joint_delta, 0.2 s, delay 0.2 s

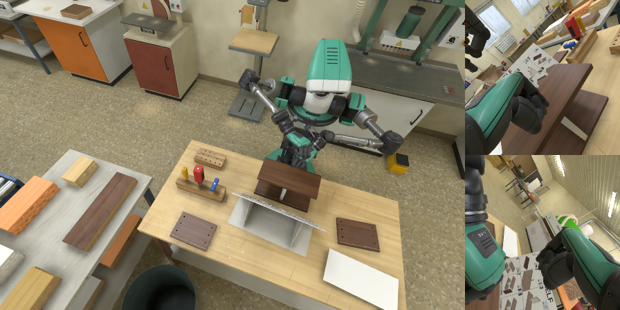R joints 147 40 -118 95 -42 23 144, 605 -12 356, 48 31 -82, 28 83 49, 0, tips 21 44 80, 18 48 125, 6 44 74, -10 40 66, -22 39 60. L joints 111 39 -86 115 -121 56 -127, 539 -35 213, 26 -20 -95, -77 55 -32, 0, tips 21 -44 80, 18 -47 124, 6 -43 74, -10 -41 66, -22 -39 60. Torso joints 175. Base. Camera 1307 -121 1209, -57 -19 -80, -34 94 3

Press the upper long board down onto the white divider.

R403458496405550633469500t500500500i500501500m500500500r500500500l500500500 Lt500500500i500500500r500500500l500500501 B500500500
